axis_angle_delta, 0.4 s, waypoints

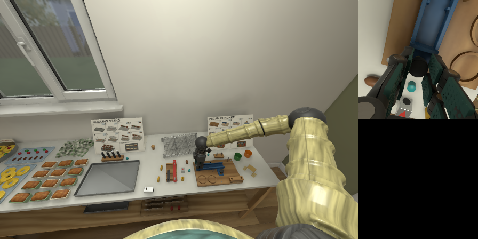R 579 -317 69, -1 -1 -100, -98 20 1, 24. Base. Camera 133 -27 865, 77 -24 -60, -30 -95 0

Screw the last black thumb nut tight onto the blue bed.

position: 0.2 0.2 0.0; rotation: 0.43 -0.30 -0.85 0.8; gripper: 4.1
base: 0.0 0.0 0.0
